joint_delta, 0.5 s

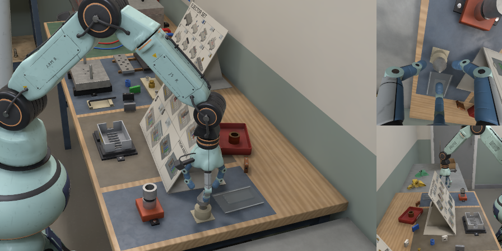R joints 26 32 99 4 44 -109, 455 -227 950, -1 0 -100, 17 99 0, 59, tips 0 -37 147, 32 19 147, -32 19 146. Torso joints 300. Base. Camera 120 -1218 1784, 23 82 -52, 97 -25 3

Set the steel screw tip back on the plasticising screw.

R501534506510462497499t500500500i500500500m500500500 B500500500
